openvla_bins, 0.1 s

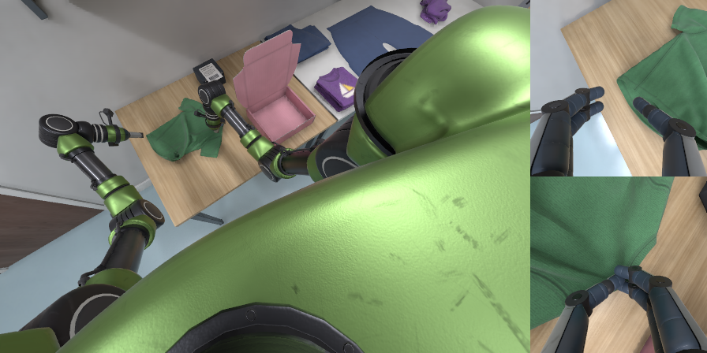R -225 -255 863, -9 -11 99, 20 -98 -9, 0, tips 0 0 143, 12 3 145, -12 2 145. L -552 -173 735, -13 -20 97, 99 2 14, 40, tips 0 29 146, 12 -28 147, -12 -28 146. Base. Camera 1560, 0 -31 -95

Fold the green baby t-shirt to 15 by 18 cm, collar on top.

128 128 128 128 128 128 0 128 128 128 128 128 128 128 128 128 132 131 126 125 131 114 81 128 128 128 128 128 128 128 128 128 128 128 128
